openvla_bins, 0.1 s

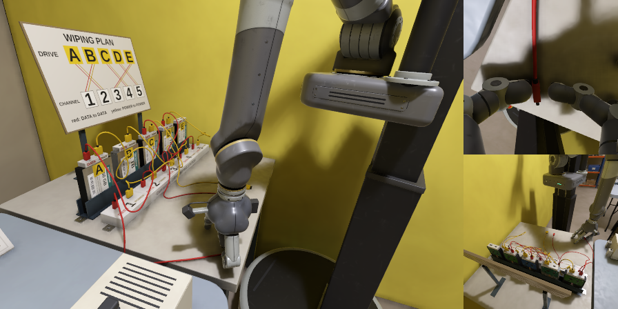R -17 238 568, -9 89 45, -21 -46 86, 16, tips 0 -22 158, 30 95 176, 0 18 160, -30 98 174. Base. Camera 454, 8 -92 -39

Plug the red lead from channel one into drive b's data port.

128 127 128 128 128 128 28 128 128 128 128 132 126 128 128 128 128 131 127 128 128 128
